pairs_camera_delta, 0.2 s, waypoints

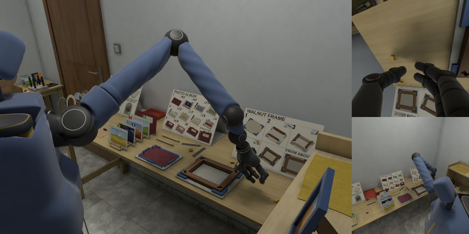R 378 285 1241, 45 79 42, -53 -14 84, 18, tips 0 -21 176, 15 20 178, -15 20 178. Base. Camera 874, -4 -91 -41

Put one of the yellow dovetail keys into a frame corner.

position x=+67 y=+36 z=-37 rotation rx=-2.9 ry=-5.5 rz=+20.4 grip=+1 thumb thumb_x=+0 thumb_y=+0 thumb_z=+0 index index_x=+0 index_y=+1 index_z=+0 middle middle_x=+0 middle_y=+0 middle_z=+0 | base forward=+0 left=+0 turn_left=+0.0
